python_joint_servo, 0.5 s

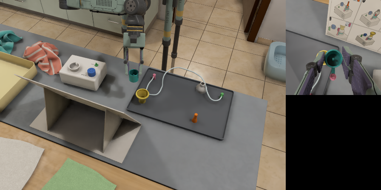R joints 41 104 -67 124 -98 84 64, 689 200 170, 55 23 -81, 38 -93 0, 38. Torso joints 572. Camera 1402 550 938, -60 -26 -76, -41 91 2
arm.servo_j([0.724, 1.813, -1.174, 2.162, -1.711, 1.468, 1.117])
arm.gripper.move(0.038)
torso.move(0.572)

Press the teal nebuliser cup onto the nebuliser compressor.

arm.servo_j([1.037, 1.733, -1.093, 2.242, -1.671, 1.486, 0.991])
arm.gripper.move(0.029)
